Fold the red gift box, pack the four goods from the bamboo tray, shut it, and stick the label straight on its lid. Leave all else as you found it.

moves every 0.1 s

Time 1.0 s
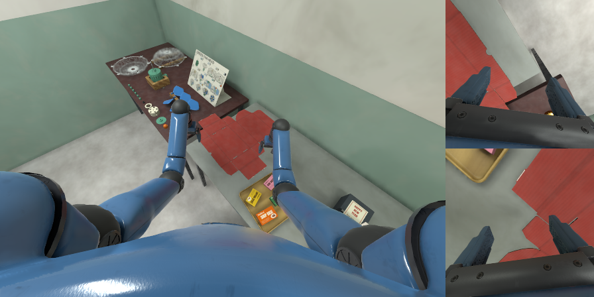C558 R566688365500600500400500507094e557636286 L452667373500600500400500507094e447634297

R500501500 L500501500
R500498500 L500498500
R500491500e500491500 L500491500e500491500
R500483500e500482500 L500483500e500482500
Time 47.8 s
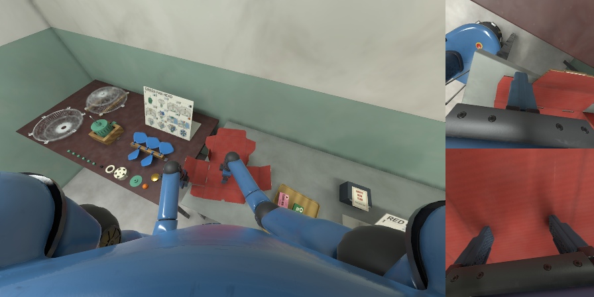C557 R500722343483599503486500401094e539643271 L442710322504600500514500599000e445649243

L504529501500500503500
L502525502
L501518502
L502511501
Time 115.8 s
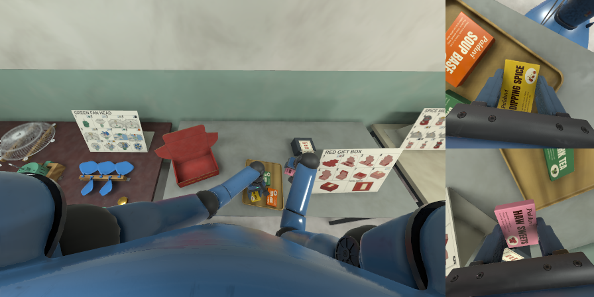C558 R595688339513594531409499542054e556648249 L544716307508594468403500476054e481636278

L498466506
L498462507
R497501500 L497465509499501500500
R484500503501497500500 L489479514501510498500
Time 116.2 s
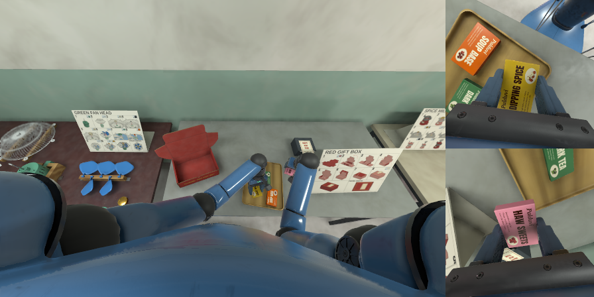C558 R594688339513594531409499542054e556648249 L543701310508594468403500476054e478637277

R467499506502493500500 L480492521504519496500
R453499508502491499500 L471496526507526495500
R446499509503490499500 L466494530509531495500
R443501508503488500500 L463492532510533496500
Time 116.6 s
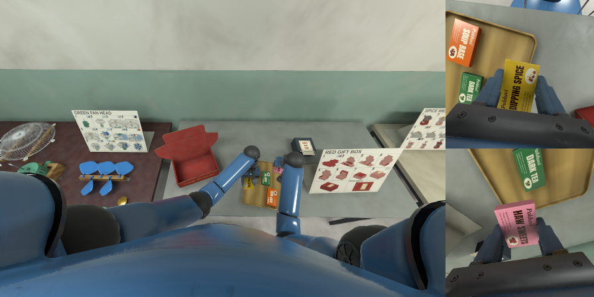C558 R576687343511593535405499530054e553649245 L532697321505597474401508514054e474638278

R443501509503488501500 L463490531510533498500
R444501509503488501500 L462490530510533500500
R444500509503488500500 L461490529510533501500
R444500509502488500500 L458490527509533503500
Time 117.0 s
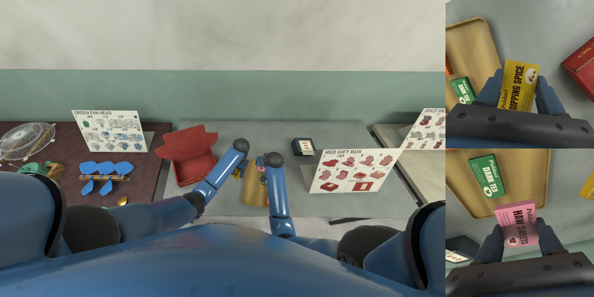C558 R551687346504591541401499512054e552649244 L515692335497599489421505561054e468640278

R443498510501488501500 L455491525508534505500
R443497510500488501500 L453492522507534506500
R443497510500488500500 L451494519506534506500
R444497510500489499500 L450497516504533507500
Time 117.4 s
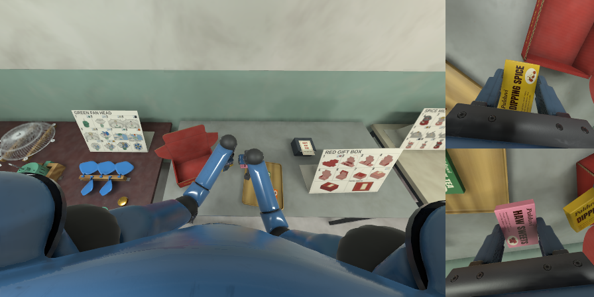C558 R526686351497591541400499494054e549648251 L494688344488599503461492592054e461643275

R444499510500489499500 L448499513502534507500
R444501509500490500500 L447501510500534507500
R444502509500491500500 L446503508499534506500
R444504509501491500500 L446505505497534505500
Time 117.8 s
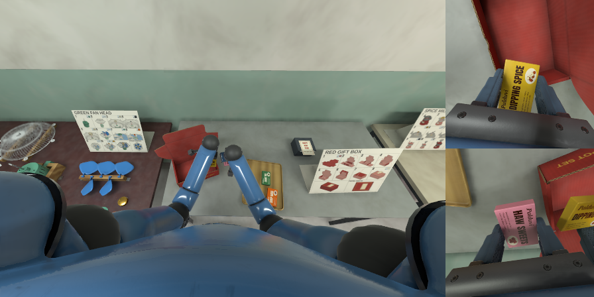C558 R504686354493591540402500481054e542646261 L474688349483598511506490599054e453646269

R444506509502492501500 L446507503496534504500
R444509508503492501500 L446509502496534503500
R446510507503493501500 L448510501496534502500
R455510506503495502500 L457509501496529501500
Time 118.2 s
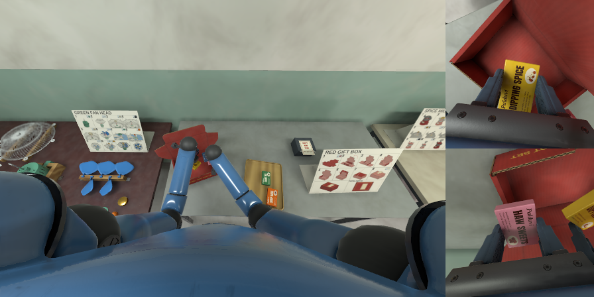C558 R477690358487590542405501468054e531642269 L448692350486598513560498580054e447647264

R465509504503496502500 L467507501497522500500
R482506502 L483504500499512500500
R495501501
R501500500 L501500500
